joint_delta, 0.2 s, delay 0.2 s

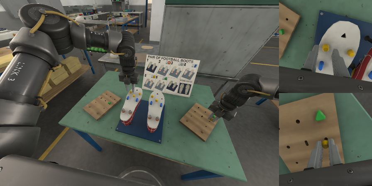R joints 104 49 -123 99 -66 5 -1, 510 -398 51, 0 1 -100, -65 -76 0, 14. L joints 115 15 -118 91 -69 24 -21, 561 144 180, 0 0 -100, -10 -99 0, 29. Torso joints 674. Base. Camera 131 13 592, 70 12 -71, 16 -99 0

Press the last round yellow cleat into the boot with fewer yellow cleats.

R573436523547452557554486 L517563489530489501482500 T499
